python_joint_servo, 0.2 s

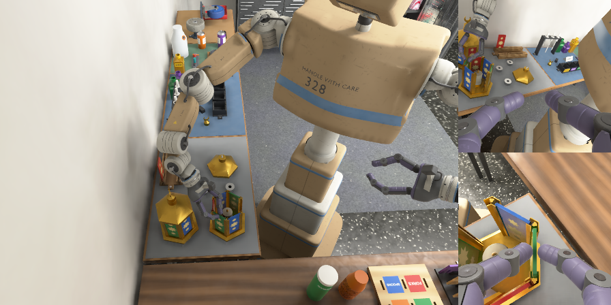R joints 65 28 -85 46 -56 27 107, 484 -189 150, 3 64 -77, 100 -2 2, 4, tips 0 -10 145, 0 11 146. L joints 29 63 -11 123 -68 42 170, 289 185 443, -10 -93 -35, -92 -5 39, 20, tips 0 18 146, 0 -18 146. Torso joints 674. Base. Camera 886 114 1074, -54 -35 -77, -53 85 0
right.servo_j([1.139, 0.489, -1.483, 0.807, -0.983, 0.469, 1.875])
right.gripper.move(0.004)
right.move_thumb(0.000, -0.010, 0.145)
right.move_index(0.000, 0.011, 0.146)
left.servo_j([0.498, 1.102, -0.185, 2.154, -1.187, 0.727, 2.968])
left.gripper.move(0.020)
left.move_thumb(0.000, 0.018, 0.146)
left.move_index(0.000, -0.018, 0.146)
torso.move(0.674)
base.move(0.000, 0.000, 0.000)

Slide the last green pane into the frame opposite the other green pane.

right.servo_j([1.139, 0.606, -1.371, 1.019, -1.037, 0.367, 1.965])
right.gripper.move(0.017)
right.move_thumb(0.000, -0.016, 0.145)
right.move_index(0.000, 0.016, 0.146)
left.servo_j([0.497, 1.103, -0.183, 2.156, -1.186, 0.727, 2.969])
left.gripper.move(0.019)
left.move_thumb(0.000, 0.019, 0.146)
left.move_index(0.000, -0.019, 0.147)
